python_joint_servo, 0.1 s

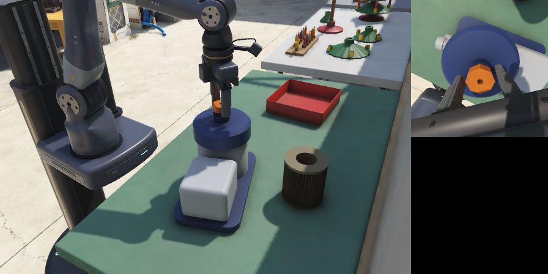R joints -17 20 83 0 76 139, 462 122 206, 0 0 -100, 85 -53 0, 52. Torso joints 412. Camera 903 -472 605, -54 64 -55, 79 61 -6
arm.servo_j([-0.293, 0.357, 1.455, 0.001, 1.325, 2.418])
arm.gripper.move(0.052)
torso.move(0.412)

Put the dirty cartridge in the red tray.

arm.servo_j([-0.293, 0.357, 1.454, 0.000, 1.325, 2.422])
